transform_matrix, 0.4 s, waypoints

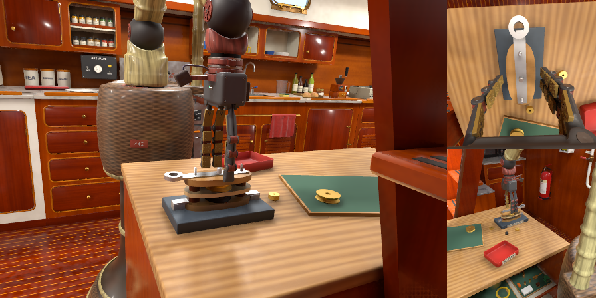R 673 242 102, 0 0 -100, -95 -32 0, 76. Base. Camera 1246 190 285, -96 10 -25, 9 99 6
matrix: 0.317 -0.948 -0.004 0.673 -0.948 -0.317 -0.002 0.242 0.001 0.005 -1.000 0.102; gripper: 0.076
base: 0.000 0.000 0.000

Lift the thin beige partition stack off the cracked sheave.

matrix: 0.316 -0.949 0.004 0.673 -0.949 -0.316 -0.006 0.242 0.006 -0.002 -1.000 0.071; gripper: 0.051
